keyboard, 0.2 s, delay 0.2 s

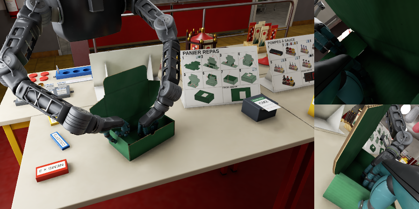R -170 604 759, 19 97 16, 73 -25 64, 32, tips 15 27 125, 24 73 125, 7 75 126, -10 40 66. L -54 658 843, 3 100 1, 90 -3 43, 24, tips 16 -27 124, 24 -65 124, 6 -66 124, -10 -40 65. Base. Camera 1474, -1 51 86, 100 3 0

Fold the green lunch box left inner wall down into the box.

R> a2 f3 s2 k2 j3 x9 thumb 0 4 -2 index 0 -4 -1 middle -1 -5 -1 L> z3
